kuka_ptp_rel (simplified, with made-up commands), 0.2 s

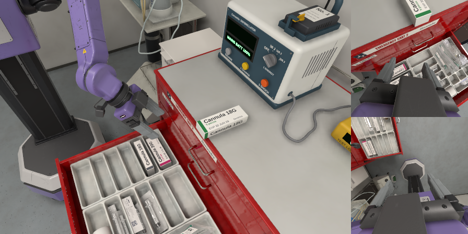R joints 137 13 83 76 86 131 -162, 419 0 1186, 0 0 -100, 0 -100 0, 94. L joints 132 22 14 88 -68 -59 117, 627 401 891, 33 53 -78, 80 -60 -6, 72. Torso joints 669. Camera 1047 257 1436, -58 29 -76, 46 89 -2

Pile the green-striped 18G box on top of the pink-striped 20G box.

R: PTP_REL {A1 -0.02, A2 -0.06, A3 0.02, A4 0.00, A5 0.00, A6 -0.02, A7 0.07}
L: PTP_REL {A1 -4.03, A2 -0.69, A3 1.14, A4 -11.51, A5 5.46, A6 -5.21, A7 -1.58}
